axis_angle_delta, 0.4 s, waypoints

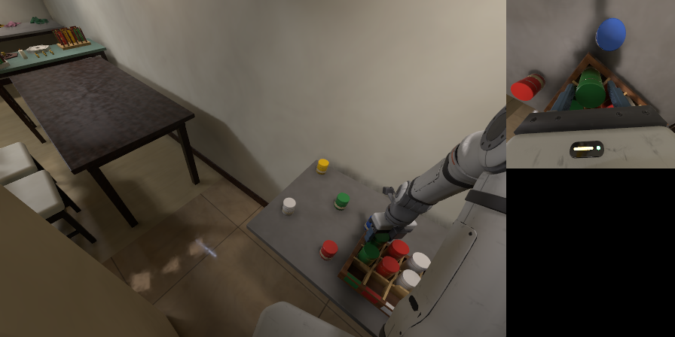R 492 -50 95, 0 0 -100, 45 -89 -1, 64. Base. Camera -2 184 773, 64 30 -71, 42 -91 0

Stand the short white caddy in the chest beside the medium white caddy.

position: 0.4 3.4 5.3; rotation: 0.00 -0.02 -1.00 4.9
base: 0.1 0.0 0.0
